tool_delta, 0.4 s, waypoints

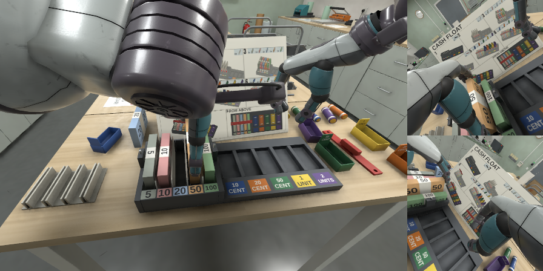R 205 216 363, 1 100 1, -60 0 80, 30, tips 21 33 153, 30 83 155, 6 83 154. L -25 249 300, -3 99 12, 12 12 -98, 119, tips 21 19 148, 30 -138 148, 6 -137 150. Base. Head -7 39. Camera 368, 0 62 78, 100 0 0

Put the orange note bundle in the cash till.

R500499500500500500501t500500500i500500500 L500500525492500500500t499492502i500509503m500503501 B500500500
